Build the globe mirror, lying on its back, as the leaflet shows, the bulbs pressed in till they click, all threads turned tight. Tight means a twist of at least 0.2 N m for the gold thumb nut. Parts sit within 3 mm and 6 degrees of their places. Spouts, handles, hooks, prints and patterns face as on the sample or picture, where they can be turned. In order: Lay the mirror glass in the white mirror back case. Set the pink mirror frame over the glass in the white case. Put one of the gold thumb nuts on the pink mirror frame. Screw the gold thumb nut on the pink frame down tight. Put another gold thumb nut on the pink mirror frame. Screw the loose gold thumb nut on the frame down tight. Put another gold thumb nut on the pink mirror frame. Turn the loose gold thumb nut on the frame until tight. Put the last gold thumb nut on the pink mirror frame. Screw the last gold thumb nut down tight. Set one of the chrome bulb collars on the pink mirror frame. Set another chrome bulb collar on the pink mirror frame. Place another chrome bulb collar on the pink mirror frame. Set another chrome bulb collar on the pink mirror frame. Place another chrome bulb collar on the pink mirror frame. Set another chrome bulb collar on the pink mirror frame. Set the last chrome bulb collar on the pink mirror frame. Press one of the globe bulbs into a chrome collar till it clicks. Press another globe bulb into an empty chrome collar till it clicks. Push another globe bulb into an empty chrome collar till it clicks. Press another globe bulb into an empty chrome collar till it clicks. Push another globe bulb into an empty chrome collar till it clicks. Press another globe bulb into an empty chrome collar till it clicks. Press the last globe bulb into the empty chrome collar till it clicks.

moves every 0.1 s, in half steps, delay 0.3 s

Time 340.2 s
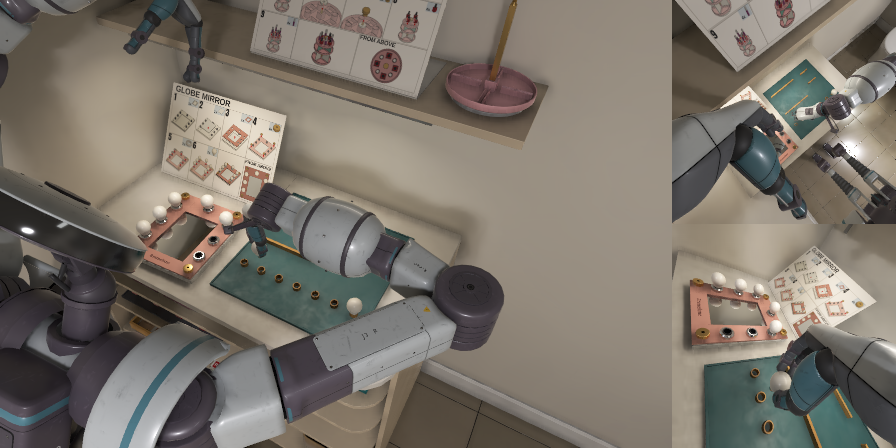C545 R454725462501600499466501594031t521531653i534583654m509581654e559666374 L419605470472574439445435447119t521514652i530370654m506370654e324605463

R419502546502500501500e438502578
R431506538e450506561
R446510530e455508549
R464514520
R480514511
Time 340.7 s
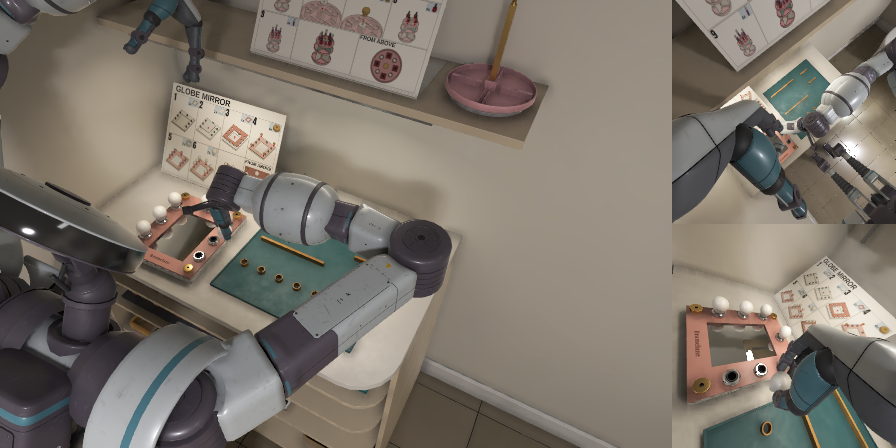C545 R429725476501600499466501594031t521531653i534583654m509581654e542666400 L419605470472574439445435447119t521514652i530370654m506370654e324605463

R493510504
hold
hold
hold
R498502500t501517496i499490498m500493498
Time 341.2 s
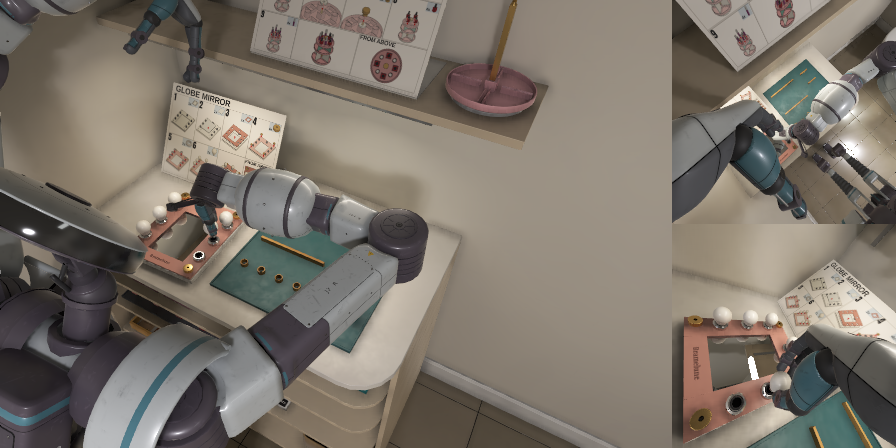C545 R420728481500600500466500594031t521531653i534583654m509581654e535668408 L419605470472574439445435447119t521514652i530370654m506370654e324605463

R499506502t502528492i498485496m500489496
R499510502t503532490i498483495m499486495
R500512500t504533489i498482494m499485494
R500512500t504533489
R500514500
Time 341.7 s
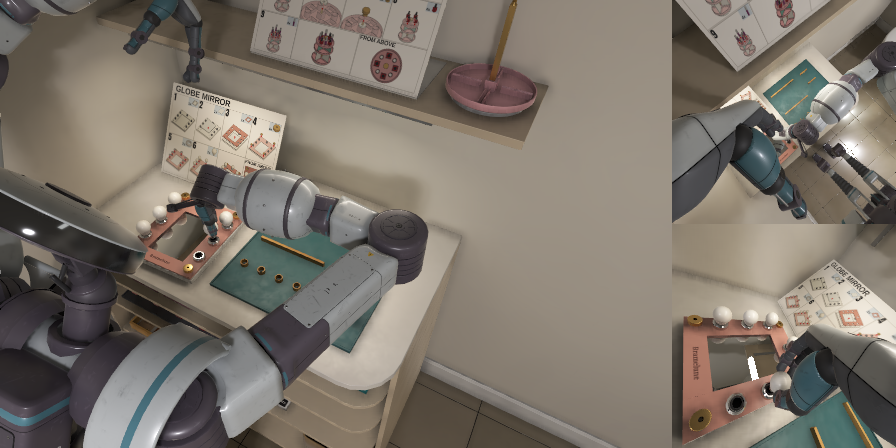C545 R420729481500600500466500594029t520532653i534583655m509581654e535669408 L419605470472574439445435447119t521514652i530370654m506370654e324605463

R500512500i497482495
R500512500
R500512500
R500514500
R500514500
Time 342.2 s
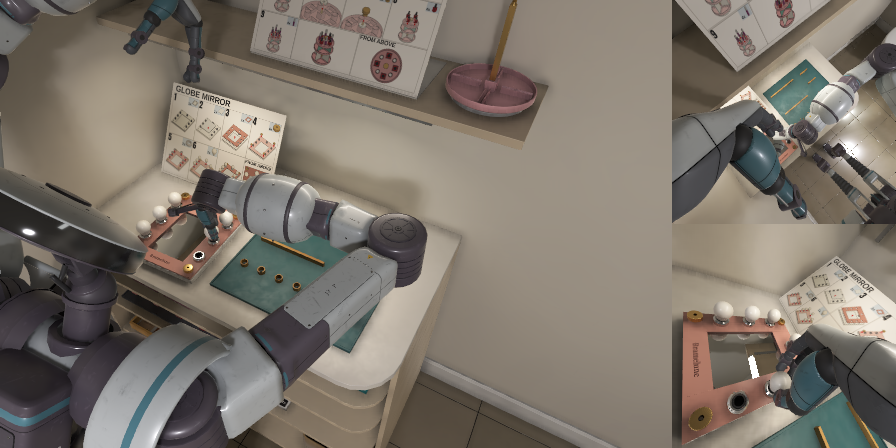C545 R420733481500600500466500594029t520532653i535582655m509580654e534671408 L419605470472574439445435447119t521514652i530370654m506370654e324605463

R500520500
R500524502e500508500
R500528502e500508500
R500530500
R500528500
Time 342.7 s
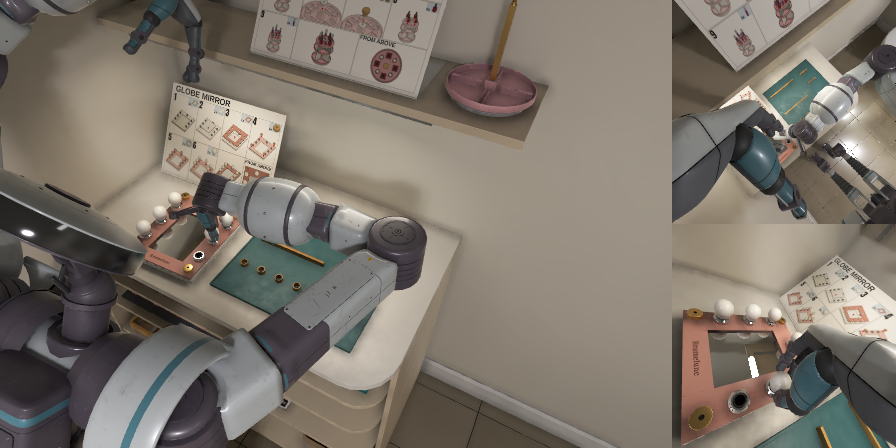C545 R420734481500600501466499594028t520532653i535582655m509580654e534673408 L419605470472574439445435447119t521514652i530370654m506370654e324605463

R500522502
R500514502
R500506500
R500500500
R500498500
hold
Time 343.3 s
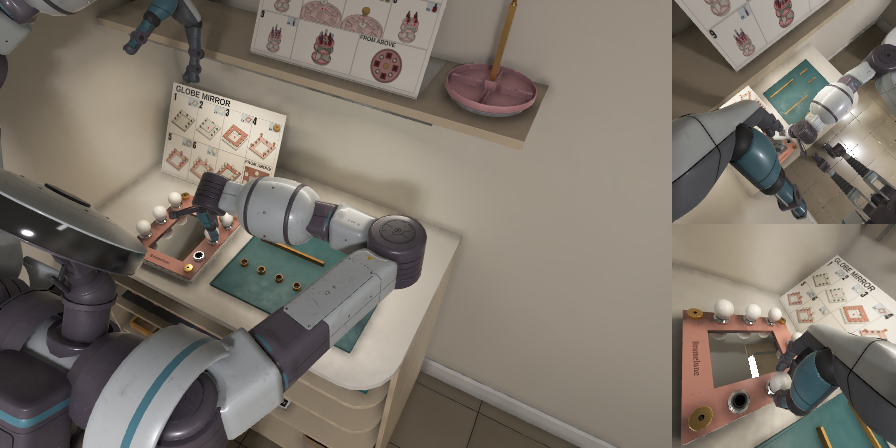C545 R420734481500600500466500594028t519532653i535582655m509580654e534672408 L419605470472574439445435447119t521514652i530370654m506370654e324605463

hold
R500508500t505535488i497481494m499484494
R500516500
R500522500
R500528502
